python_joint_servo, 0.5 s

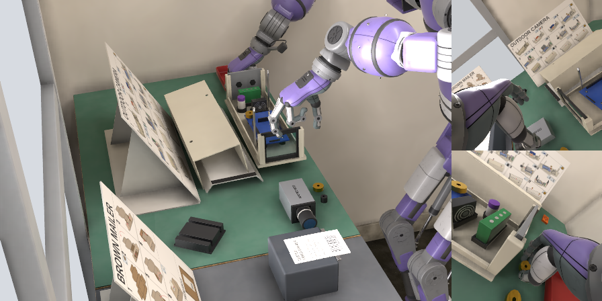R joints 103 77 -110 111 40 -39 62, 473 -342 -19, 0 0 -100, 100 -1 0, 18, tips 15 31 124, 24 63 125, 6 64 125, -10 43 55. L joints 135 54 -114 128 58 -68 82, 474 156 146, 0 0 -100, -100 1 0, 75, tips 15 -2 125, 24 -92 126, 6 -92 125, -10 -40 66. Torso joints 460. Base. Camera 908 1471 959, -17 -83 -53, -97 24 -6
right.servo_j([1.794, 1.343, -1.914, 1.941, 0.702, -0.684, 1.083])
right.gripper.move(0.018)
right.move_thumb(0.015, 0.031, 0.124)
right.move_index(0.024, 0.063, 0.125)
right.move_middle(0.006, 0.064, 0.125)
right.move_ring(-0.010, 0.043, 0.055)
left.servo_j([2.350, 0.938, -1.997, 2.241, 1.021, -1.193, 1.435])
left.gripper.move(0.075)
left.move_thumb(0.015, -0.002, 0.125)
left.move_index(0.024, -0.092, 0.126)
left.move_middle(0.006, -0.092, 0.125)
left.move_ring(-0.010, -0.040, 0.066)
torso.move(0.460)
base.move(0.000, 0.000, 0.000)

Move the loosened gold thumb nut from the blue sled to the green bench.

right.servo_j([1.780, 1.336, -1.914, 1.932, 0.685, -0.675, 1.095])
right.gripper.move(0.022)
right.move_thumb(0.014, 0.027, 0.125)
right.move_index(0.024, 0.065, 0.125)
right.move_middle(0.006, 0.067, 0.125)
right.move_ring(-0.010, 0.043, 0.056)
left.servo_j([2.349, 0.938, -1.997, 2.241, 1.020, -1.193, 1.435])
